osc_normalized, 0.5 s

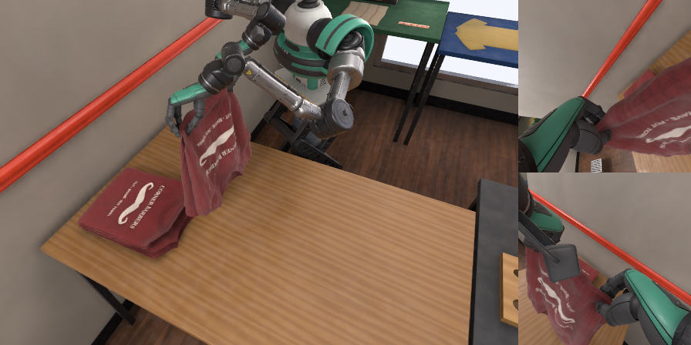R 434 157 1217, 24 15 -96, 75 -66 8, 4, tips 20 41 123, 25 60 126, 5 59 126, -13 53 122, -28 54 109. L 613 268 1215, 33 21 -92, -70 71 -9, 2, tips 17 -42 122, 24 -60 125, 3 -60 125, -13 -56 123, -27 -56 109. Base. Camera 781 908 1746, -34 -58 -74, -85 53 -3

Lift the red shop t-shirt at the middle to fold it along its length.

[0.058, -0.191, 0.002, 0.003, -0.002, -0.103, 1.00, 0.000, 0.000, 0.000, 0.000, 0.000, 0.000, 0.000, 0.000, 0.000, 0.000, 0.000, 0.000, 0.000, 0.000, 0.000, 0.100, -0.266, -0.002, 0.007, -0.003, -0.109, 1.00, 0.000, 0.000, 0.000, 0.000, 0.000, 0.000, 0.000, 0.000, 0.000, 0.000, 0.000, 0.000, 0.000, 0.000, 0.000, 0.000, 0.012, 0.101]
